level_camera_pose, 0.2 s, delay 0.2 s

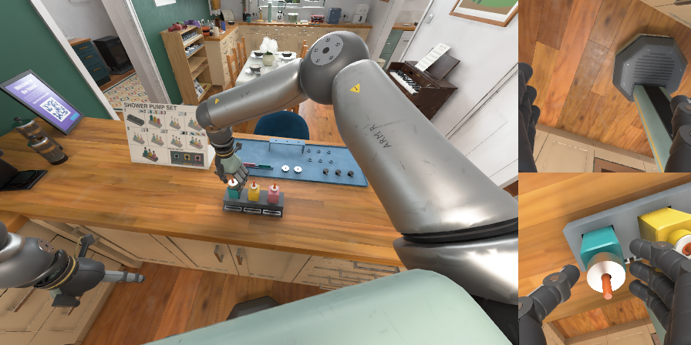R -100 528 420, 6 100 -4, 94 -7 -34, 48, tips 0 -34 145, 23 32 147, 0 32 147, -23 32 146. L -403 551 82, 0 100 0, 98 0 22, 126, tips 0 76 145, 23 -74 147, 0 -74 147, -23 -74 147. Base. Camera 1589, 0 75 67, 100 0 0
R475632355506600496594493466048t500500500i500500500m500500500r500500500 L399638270500600500598500522126t500500500i500500500m500500500r500500500 B500500500

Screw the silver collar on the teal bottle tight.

R475632355507600500600493507019t500515500i500484500m500484500r500485500
